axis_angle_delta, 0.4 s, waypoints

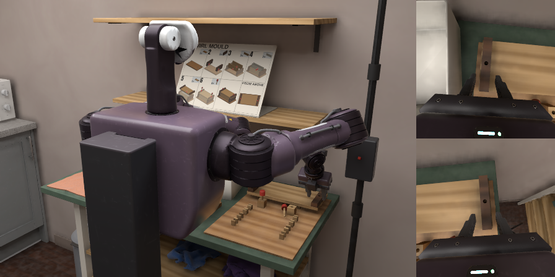R 689 -245 934, 47 -1 -88, -4 -100 -1, 45. L 700 13 935, 47 -2 -88, -3 -100 0, 44. Base. Camera -696 -537 1588, 84 46 -30, 48 -88 0

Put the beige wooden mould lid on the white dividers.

right position: 0.7 -0.1 -1.9; rotation: -0.68 0.73 0.07 0.5; gripper: 4.0
left position: 0.8 0.0 -1.9; rotation: 0.35 -0.93 0.08 0.6; gripper: 3.9
base: 0.0 0.0 0.0
